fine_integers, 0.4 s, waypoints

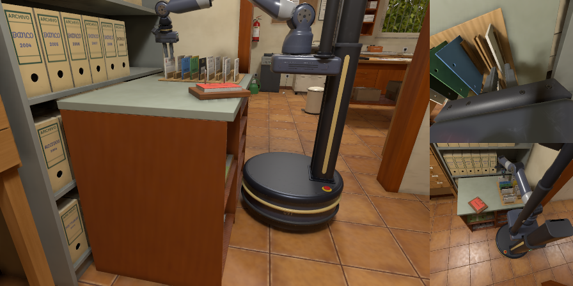R 703 146 898, 2 -21 -98, 100 9 0, 18. Base. Camera 74 1410 968, 26 -89 -38, -96 -29 1
70329,14567,89768,20144,21953,-2164,1841,0,0,0

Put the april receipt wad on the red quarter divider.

70270,14606,88754,20180,21989,-2090,25,-3,6,3
